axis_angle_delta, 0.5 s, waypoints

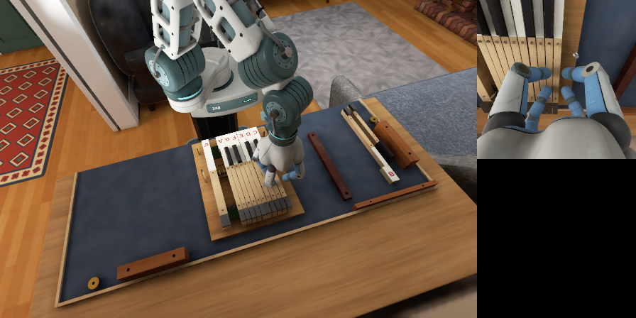R 469 84 74, 0 0 -100, 69 72 0, 35, tips 0 -27 157, 27 0 157, 0 27 157, -27 0 157. Base. Camera 751 -75 621, -55 11 -83, 29 96 -6

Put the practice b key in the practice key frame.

position: -0.2 0.9 2.5; gripper: 3.5; thumb: 0.0 0.0 0.0; index: -0.1 0.0 0.0; middle: 0.0 -0.1 0.1; ring: 0.1 0.0 0.1
base: 0.0 0.0 0.0
